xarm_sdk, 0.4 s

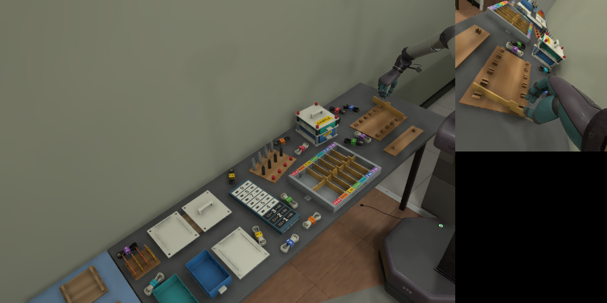R 578 -239 95, 1 6 -100, 23 97 7, 15, tips 15 32 124, 24 62 125, 7 62 125, -10 40 66, -21 39 59. Base. Camera -277 1386 1298, 63 -41 -66, -63 -77 -12
arm.set_servo_cartesian([577.8, -238.6, 94.6, 176.2, -0.1, 166.8])
arm.set_gripper_position(132)
arm.move_thumb(15.2, 31.7, 124.2)
arm.move_index(23.5, 61.6, 125.1)
arm.move_middle(6.6, 61.5, 125.0)
arm.move_ring(-9.7, 40.3, 66.2)
arm.move_little(-21.1, 39.2, 59.4)
base.move(0.0, 0.0, 0.0)

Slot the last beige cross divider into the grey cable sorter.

arm.set_servo_cartesian([579.1, -238.4, 58.3, 176.2, 0.3, 166.3])
arm.set_gripper_position(133)
arm.move_thumb(15.2, 31.8, 124.2)
arm.move_index(23.5, 61.7, 125.1)
arm.move_middle(7.3, 61.8, 125.1)
arm.move_ring(-9.8, 40.4, 65.6)
arm.move_little(-21.6, 39.3, 58.5)
base.move(-0.1, 0.0, 0.0)
